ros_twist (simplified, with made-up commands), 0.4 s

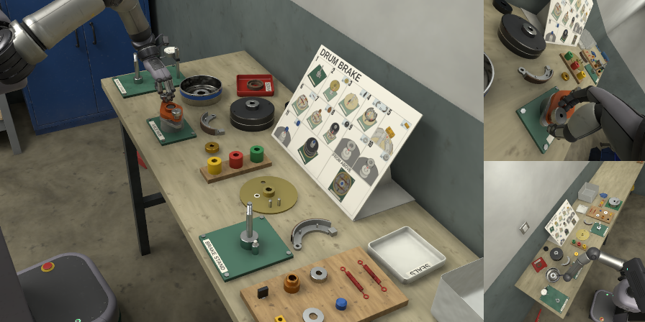R 491 -89 92, 0 0 -100, 3 -100 0, 35, tips 13 16 104, 20 63 106, 5 63 105, -8 34 53. Base. Camera -152 -1407 898, 47 66 -59, 82 -58 0

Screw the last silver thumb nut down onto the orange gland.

twist: {linear: {x: 0.001, y: -0.001, z: 0.000}, angular: {x: -0.01, y: 0.00, z: 2.00}}
gripper: {position: 0.035}
thumb: {thumb_x: 0.000, thumb_y: 0.000, thumb_z: 0.000}
index: {index_x: 0.000, index_y: 0.000, index_z: 0.000}
middle: {middle_x: 0.000, middle_y: 0.000, middle_z: 0.000}
ring: {ring_x: 0.000, ring_y: 0.000, ring_z: 0.000}
cmd_vel: {linear: {x: 0.000, y: 0.000}, angular: {z: 0.000}}
